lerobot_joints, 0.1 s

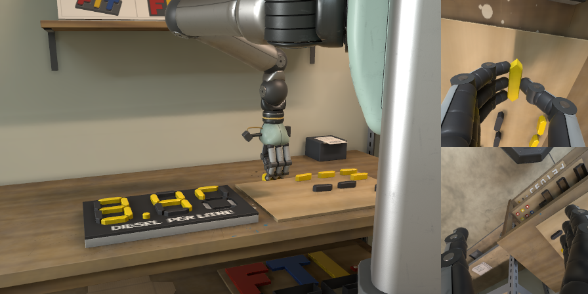R joints 128 36 -113 131 -70 23 94, 397 -144 277, 0 0 -100, 0 100 0, 126, tips 0 -75 145, 23 74 147, 0 74 147, -23 74 147. L joints 99 58 -119 107 -67 -2 -4, 476 342 75, 0 0 -100, 78 63 0, 12, tips 0 15 144, 23 -14 146, 0 -15 146, -23 -15 146. Torso joints 786. Base. Camera -683 144 425, 93 28 -23, 29 -96 -1
{"right_j1.pos": 128.4, "right_j2.pos": 35.7, "right_j3.pos": -112.8, "right_j4.pos": 131.4, "right_j5.pos": -70.2, "right_j6.pos": 23.4, "right_j7.pos": 93.6, "right_grip.pos": 100, "right_thumb_x.pos": 0.0, "right_thumb_y.pos": -75.3, "right_thumb_z.pos": 145.1, "right_index_x.pos": 23.0, "right_index_y.pos": 73.6, "right_index_z.pos": 146.7, "right_middle_x.pos": 0.0, "right_middle_y.pos": 73.6, "right_middle_z.pos": 146.7, "right_ring_x.pos": -23.0, "right_ring_y.pos": 73.6, "right_ring_z.pos": 146.7, "left_j1.pos": 98.6, "left_j2.pos": 57.7, "left_j3.pos": -119.5, "left_j4.pos": 106.7, "left_j5.pos": -67.4, "left_j6.pos": -1.9, "left_j7.pos": -3.7, "left_grip.pos": 9, "left_thumb_x.pos": 0.0, "left_thumb_y.pos": 15.0, "left_thumb_z.pos": 144.5, "left_index_x.pos": 23.0, "left_index_y.pos": -13.9, "left_index_z.pos": 146.2, "left_middle_x.pos": 0.0, "left_middle_y.pos": -14.6, "left_middle_z.pos": 146.0, "left_ring_x.pos": -23.0, "left_ring_y.pos": -14.8, "left_ring_z.pos": 146.0, "t1.pos": 785.8, "forward.pos": 0.0, "left.pos": 0.0, "turn_left.pos": 0.0}

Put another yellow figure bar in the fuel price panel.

{"right_j1.pos": 128.4, "right_j2.pos": 35.6, "right_j3.pos": -112.8, "right_j4.pos": 131.4, "right_j5.pos": -70.2, "right_j6.pos": 23.4, "right_j7.pos": 93.6, "right_grip.pos": 100, "right_thumb_x.pos": 0.0, "right_thumb_y.pos": -75.3, "right_thumb_z.pos": 145.1, "right_index_x.pos": 23.0, "right_index_y.pos": 73.6, "right_index_z.pos": 146.8, "right_middle_x.pos": 0.0, "right_middle_y.pos": 73.6, "right_middle_z.pos": 146.8, "right_ring_x.pos": -23.0, "right_ring_y.pos": 73.6, "right_ring_z.pos": 146.8, "left_j1.pos": 99.8, "left_j2.pos": 66.5, "left_j3.pos": -120.6, "left_j4.pos": 111.5, "left_j5.pos": -68.4, "left_j6.pos": -4.2, "left_j7.pos": -8.8, "left_grip.pos": 0, "left_thumb_x.pos": 0.0, "left_thumb_y.pos": 6.7, "left_thumb_z.pos": 141.2, "left_index_x.pos": 23.0, "left_index_y.pos": -8.7, "left_index_z.pos": 144.6, "left_middle_x.pos": 0.0, "left_middle_y.pos": -10.1, "left_middle_z.pos": 144.4, "left_ring_x.pos": -23.0, "left_ring_y.pos": -11.1, "left_ring_z.pos": 144.6, "t1.pos": 785.8, "forward.pos": 0.1, "left.pos": 0.1, "turn_left.pos": 0.0}
